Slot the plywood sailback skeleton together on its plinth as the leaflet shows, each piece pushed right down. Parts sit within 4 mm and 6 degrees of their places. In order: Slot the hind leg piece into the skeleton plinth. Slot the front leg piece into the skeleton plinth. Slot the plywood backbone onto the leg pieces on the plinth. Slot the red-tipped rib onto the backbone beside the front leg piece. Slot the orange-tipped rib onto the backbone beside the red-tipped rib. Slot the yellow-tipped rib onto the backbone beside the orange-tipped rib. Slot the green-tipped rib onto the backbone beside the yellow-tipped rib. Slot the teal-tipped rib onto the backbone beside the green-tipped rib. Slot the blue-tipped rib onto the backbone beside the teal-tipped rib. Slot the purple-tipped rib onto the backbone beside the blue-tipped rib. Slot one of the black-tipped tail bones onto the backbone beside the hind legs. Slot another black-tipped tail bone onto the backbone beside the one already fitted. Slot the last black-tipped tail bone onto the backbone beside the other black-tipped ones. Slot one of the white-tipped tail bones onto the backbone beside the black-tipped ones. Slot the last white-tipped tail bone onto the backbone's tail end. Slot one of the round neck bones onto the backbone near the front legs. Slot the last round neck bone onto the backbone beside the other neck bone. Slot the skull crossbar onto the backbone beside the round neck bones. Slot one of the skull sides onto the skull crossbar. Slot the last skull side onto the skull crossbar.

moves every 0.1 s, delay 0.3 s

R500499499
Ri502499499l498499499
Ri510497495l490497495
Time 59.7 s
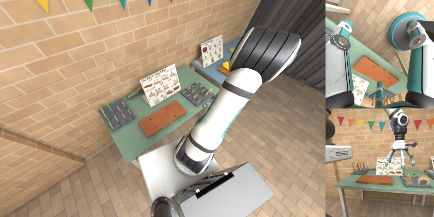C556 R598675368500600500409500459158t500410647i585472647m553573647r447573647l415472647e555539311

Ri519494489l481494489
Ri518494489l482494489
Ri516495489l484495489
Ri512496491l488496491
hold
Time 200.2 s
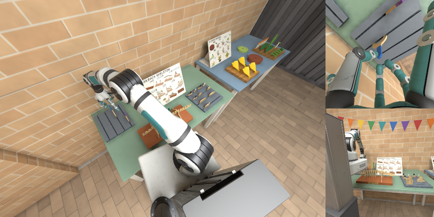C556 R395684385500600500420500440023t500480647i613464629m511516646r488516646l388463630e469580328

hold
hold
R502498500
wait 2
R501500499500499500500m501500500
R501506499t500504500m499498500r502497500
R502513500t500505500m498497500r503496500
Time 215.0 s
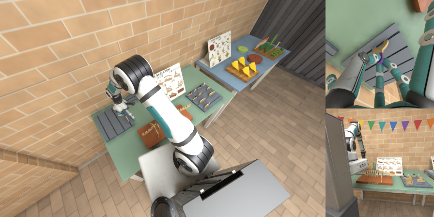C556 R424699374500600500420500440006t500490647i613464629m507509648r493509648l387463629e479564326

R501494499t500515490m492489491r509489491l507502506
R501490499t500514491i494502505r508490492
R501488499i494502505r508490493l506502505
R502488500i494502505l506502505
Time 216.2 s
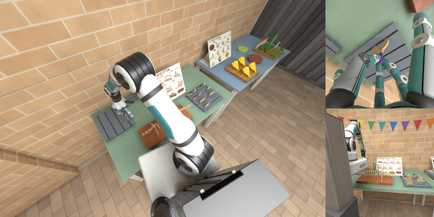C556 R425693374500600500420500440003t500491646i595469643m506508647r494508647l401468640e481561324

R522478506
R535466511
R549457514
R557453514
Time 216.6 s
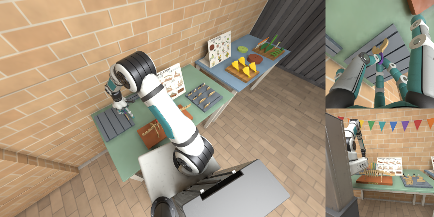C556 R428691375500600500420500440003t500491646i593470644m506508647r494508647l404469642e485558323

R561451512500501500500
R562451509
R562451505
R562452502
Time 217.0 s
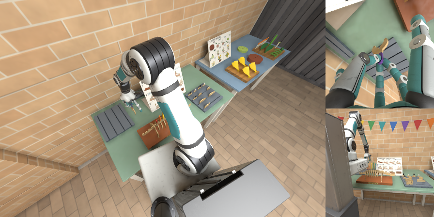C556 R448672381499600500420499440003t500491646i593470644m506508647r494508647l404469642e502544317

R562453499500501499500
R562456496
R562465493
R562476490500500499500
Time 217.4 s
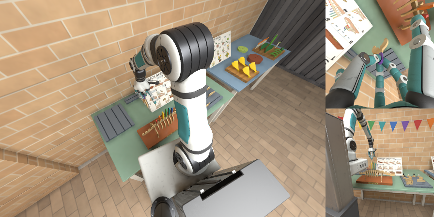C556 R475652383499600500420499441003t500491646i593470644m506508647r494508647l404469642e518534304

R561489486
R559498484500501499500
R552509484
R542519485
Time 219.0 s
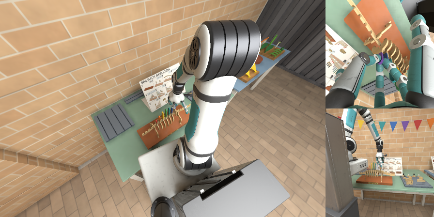C556 R523672372499600500419500442003t500491646i593470644m506508647r494508647l404469642e529533305

R500500499500501501500
R499500499499501501500
R500501499r510490491
hold
R500501500
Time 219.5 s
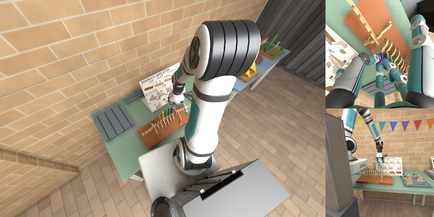C556 R523673372499600500418499443003t500491646i593470644m506508647r494508647l404469642e529533305

R500503500
R501505499
R501505499
R501505499
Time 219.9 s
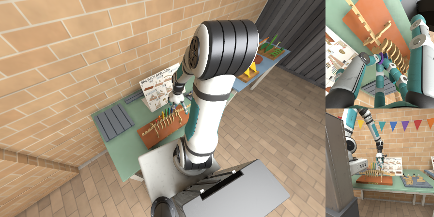C556 R522673372499600500418499443003t500491646i593470644m506508647r494508646l404469642e529534306

R501505499
R501505499
R500505500
R500505500
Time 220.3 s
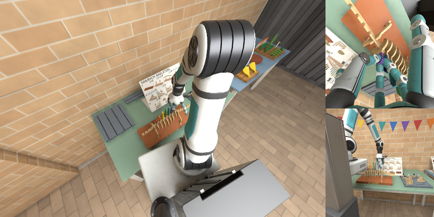C556 R523676372499600500418499443003t500491646i593470644m506508647r494508646l404469642e529534308

R501505500
R501505499
R501505499
R501505499
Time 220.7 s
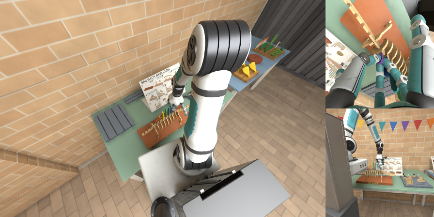C556 R522678372499600500418499443003t500491646i593470644m506508647r494508646l404469642e528535310

R501505499t501513492m492491494
R500505499
hold
hold
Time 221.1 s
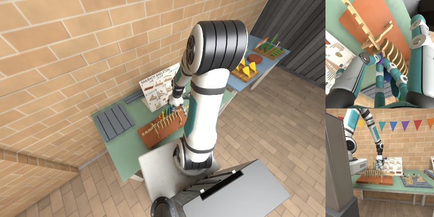C556 R523681372499600500418499443003t500491646i593470644m506508647r494508646l404469642e528536313

hold
Rt501510494m495493495r507493494
Rt500503499m498498499r502498499
Rt500499500m500501500r500501500
hold
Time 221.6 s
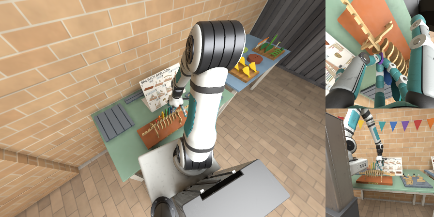C556 R522682372499600500418499443004t500491646i593470644m507508647r494509647l404469642e528536313

Rt500499499m501501499r500500499
Rr500501499
Rt500497500m502502500r498502500
Rt500492500i507498495m504505500r496505500l494498496
Rt500492500i511497493m504506500r496505500l491497494
Ri512496492l492497494
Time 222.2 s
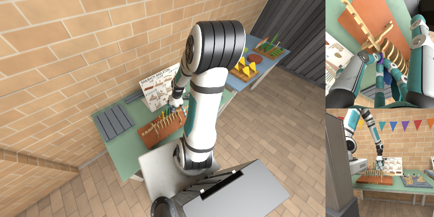C556 R522682372499600500418499443008t500489646i593470644m508510647r493510646l404469642e528536313

Rt500498501i511496492m501502500l494498495
Rm500501500l496499497
Ri504499496l495499496
Ri504499497
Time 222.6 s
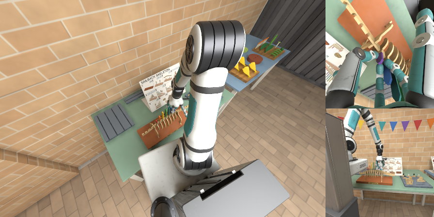C556 R522682372499600500418499443022t500481646i605466636m512515647r489515646l397466637e528536313

Rl496499497
R501499500l496499497
Ri503499497l496499497
R501499499l496498496
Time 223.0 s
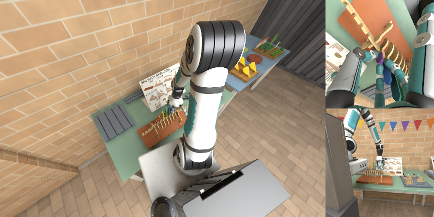C556 R522682372499600500418499443023t500480647i609465633m512516647r489515646l394466635e528536313

R501497499
R501494499l497499497
R501488499
R500476499
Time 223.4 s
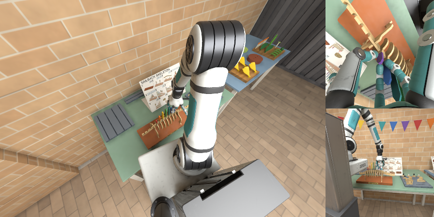C556 R522682372499600500418499443023t500480647i612464630m512516647r489515646l389464631e528536313

R501467500
R502468501500501500500
R505475503499503500500
R512486512499509500500
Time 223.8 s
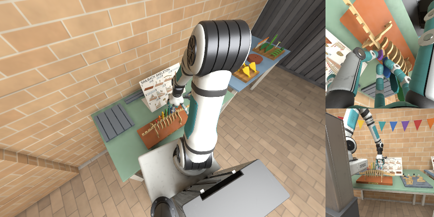C556 R522674372499600500418499443023t500480647i613464629m512516647r489515646l387464629e529533305

R522495522500516500500
R533500533500524500500
R541501541500531500500
R545504545500534499500
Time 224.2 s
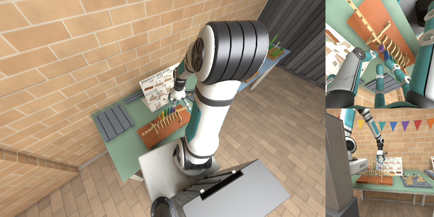C556 R526665376499600500413499451023t500480647i613464629m512516647r489515646l387464629e530533304

R546510545500534499500
R546522546500534499500
R546534546500535499500
R545544545500535499500
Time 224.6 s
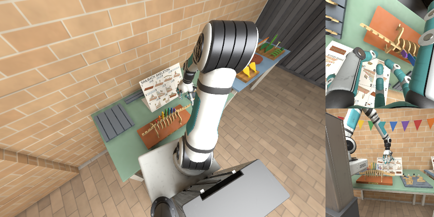C556 R543667393499600500400499495023t500480647i613464629m512516647r489515646l387464629e536539319

R545549545501534499500
R543550543501532499500
R539549538501529499500
R528544528501522499500
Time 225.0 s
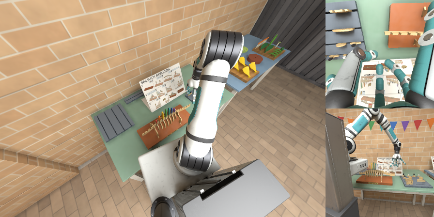C556 R563683413499600499411499546023t500480647i613464629m512516647r489515646l387464629e547557341

R518536518501515499500
R508522508
R502511502501502499500
hold
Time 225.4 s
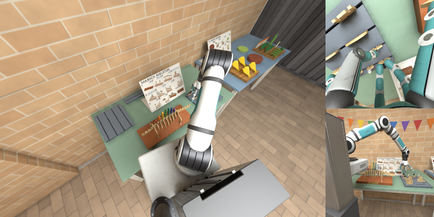C556 R578703428499600499435500576023t500480647i613464629m512516647r489515646l387464629e555578353

hold
hold
hold
hold
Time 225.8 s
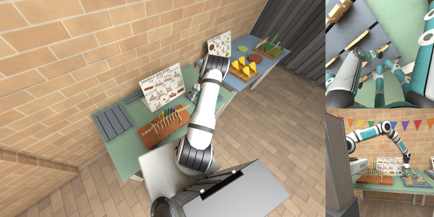C556 R579708430500600499438500578023t500480647i613464629m512516647r489515646l387464629e555581355

hold
R498499498
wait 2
Rt500501500m499499500
R500505499501500500500t500505500m497497500r502497500
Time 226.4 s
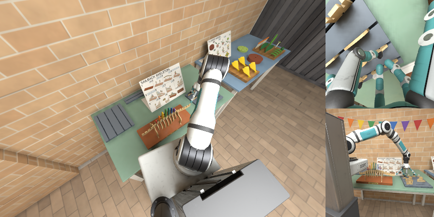C556 R579708429500600499438500578023t500480647i613464629m512516647r489515646l387464629e555580355

R499511499t500506500m497496500
R499511499t500506499m497495499r503496500
R500507500t500506499m497495499r503496500
Rt500505500m497496500r503496500
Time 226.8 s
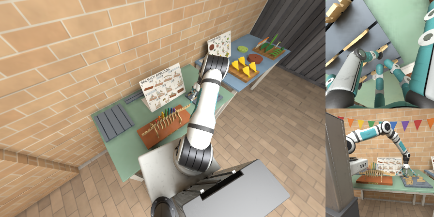C556 R579710429500600500438500578017t500484647i613464629m510514647r490514647l387464629e555582355

R500500498t500504500m497496500r503496500
Rt500499500m499500500r503496500
Rt500501499m499499499r501499499
Rt500507496i498500502m496495496r504495496l502500502
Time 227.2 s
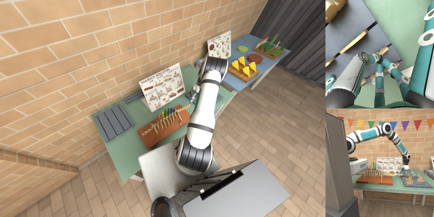C556 R579713430500600500438500578007t500490647i613464629m507510647r493510647l387464629e556583356

Rt500513493i494502505m493491494r506492493l506502505
R499497499t500515491m491489492r508489492
R499494499i494502505l506502505
R500490499t500513492i494502505l506502505
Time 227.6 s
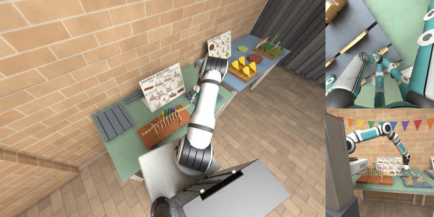C556 R579713429500600500438500578005t500490646i612463630m507509647r493509647l388464630e556583356

R500488499i494502505l506502505
R500488499i494502504l506502504
R499490499i494502504l506502504
R499494499i495502503l506502504
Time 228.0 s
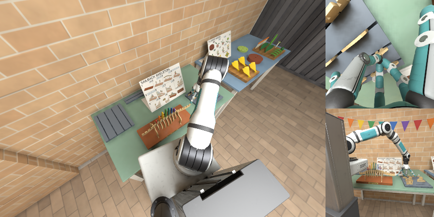C556 R579709429500600500438500578004t500491646i603466637m506508646r493508646l397467637e555581355

R500497499i494502503l507502504
hold
Ri495501503
Ri495502502l503501501
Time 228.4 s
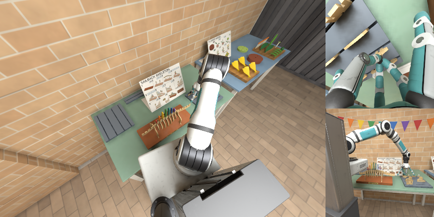C556 R579707430500600500438500578004t500491646i596469642m506508646r493508646l404469642e555580354

R499496498
R498492497500498500500l503501501
R493483492500493500500
R486474484500487500500
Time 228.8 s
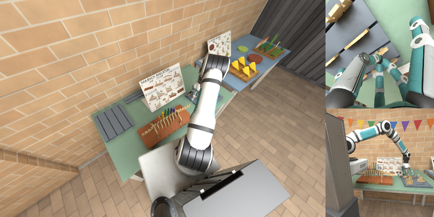C556 R579707429500600500438500578004t500491646i589471645m506508646r493508646l409470644e555579354

R475464472500478500500
R466459462500469500500
R461458456499463500500
R459461454498461500500
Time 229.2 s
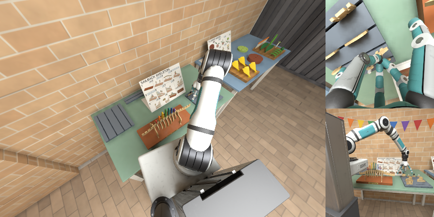C556 R573696423500600500423500564004t500491646i589472645m506508646r493508646l411471645e551568348

R458470453499460501500r508491492
R458480452499460501500
R458489452498460500500
R459495455498461500500
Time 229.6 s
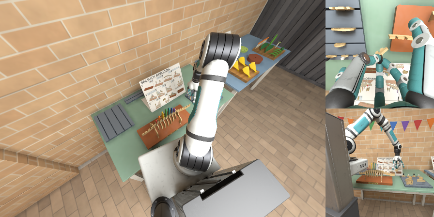C556 R556681404500600500401500513004t500491646i589472645m506508646r494508646l411471645e541548332

R465499460499466500500
R473500468499473500500
R483503479499483501500
R492504489499491501500
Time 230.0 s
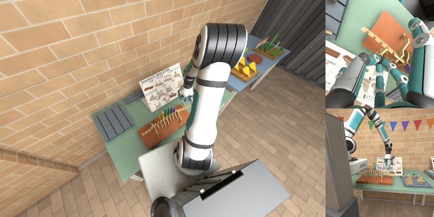C556 R539678385501600499410501457004t500492646i589472645m506508646r494509646l411471645e534539319

R498503496
hold
R500500500
hold
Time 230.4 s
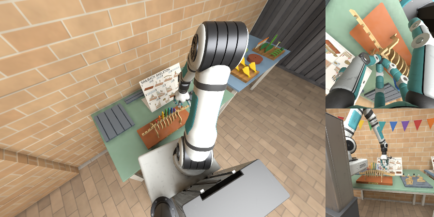C556 R534679379501600498418500442004t500492646i589472645m506508646r494509646l411471645e532538316

hold
R501499499m491489492r508491494
R502499499
hold
hold
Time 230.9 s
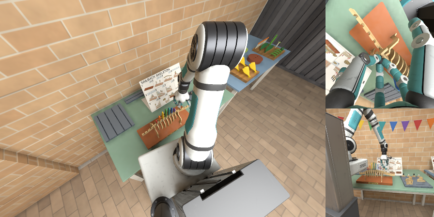C556 R534679379501600498418500442004t500492646i589472645m506508646r494509646l411471645e532538317

R501500499
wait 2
R500500499501500500500
hold
R500501499501500499500
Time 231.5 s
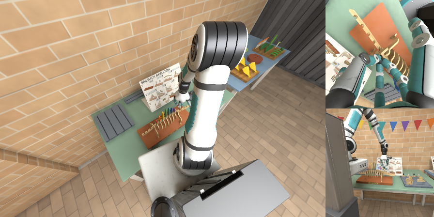C556 R534680379501600498418500442004t500492646i589472645m506508646r494509646l411471645e532538317

hold
R500502499
R500503499
R500504499
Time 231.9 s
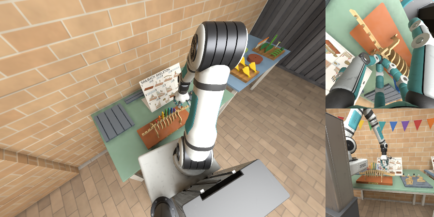C556 R534680379502600499418501442004t500492646i589472645m506508646r494509646l411471645e532538317

R501505499
R501505499
R501505499
R500505499
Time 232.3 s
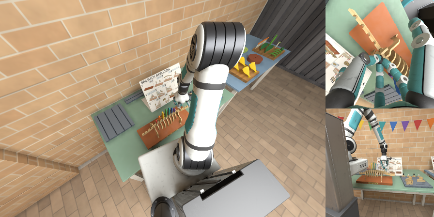C556 R534682379502600499418501442004t500492646i589472645m506508646r494509646l411471645e532539318

R500505499
R501505499t499512493m491489491r509491493
R501505499
R501505499
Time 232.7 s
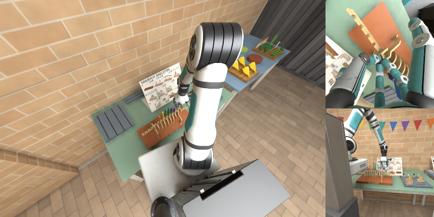C556 R534685379502600499418501442004t500492646i589472645m506508646r494509646l411471645e532540320

R500505499
R500505499
R500505500
R501504500
